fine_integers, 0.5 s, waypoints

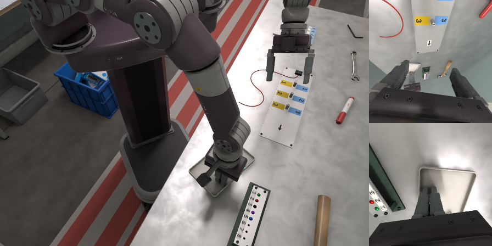R 461 54 16, 2 1 -100, -85 -53 -3, 7. L 318 348 152, 56 -29 -78, 77 54 35, 94. Camera 674 -161 691, -52 25 -82, 44 90 -1
46126,5380,1644,-27261,15207,-265,720,31817,34780,15245,12550,21177,493,9400

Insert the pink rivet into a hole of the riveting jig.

48130,5232,5250,-28028,12181,-2125,0,31824,34786,15242,12551,21182,492,9400
